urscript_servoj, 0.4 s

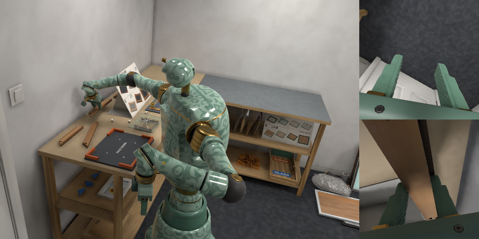R joints 96 72 -108 56 -138 101 -96, 394 -720 66, -29 -40 -87, 81 -59 0, 32. L joints 111 86 -88 121 143 -127 66, 371 409 209, 1 0 -100, 25 97 0, 46. Torso joints 303. Base. Camera 602 1181 978, -35 -82 -46, -93 35 9
servoj([1.6809, 1.2505, -1.8915, 0.9839, -2.4102, 1.7617, -1.6733]) # right
rq_move(180) # right
servoj([1.9420, 1.4979, -1.5418, 2.1103, 2.4894, -2.2095, 1.1606]) # left
rq_move(149) # left
set_torso([0.303])
set_base([0.000, 0.000, 0.0000])

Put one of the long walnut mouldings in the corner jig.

servoj([1.7458, 1.1274, -1.9068, 1.1637, -2.4884, 1.9769, -1.5213]) # right
rq_move(254) # right
servoj([1.9421, 1.4994, -1.5416, 2.1110, 2.4894, -2.2092, 1.1597]) # left
set_base([0.000, 0.000, 0.0002])
